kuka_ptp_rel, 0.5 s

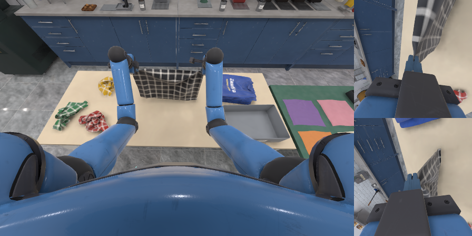R joints -6 35 98 -4 -97 96, 703 -164 336, 58 -1 -81, -81 2 -58, 2. L joints 5 36 96 4 -96 -95, 712 260 336, 58 -1 -81, -81 1 -58, 3. Torso joints 743. Base. Head 0 62. Camera 95 0 850, 47 0 -88, 0 -100 0

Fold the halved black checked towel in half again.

R: PTP_REL {A1 -0.76, A2 -8.12, A3 8.61, A4 -0.08, A5 -4.34, A6 0.52}
R: GRIP(4.0)
L: PTP_REL {A1 0.66, A2 -8.28, A3 9.01, A4 0.09, A5 -4.31, A6 -0.36}
L: GRIP(3.8)
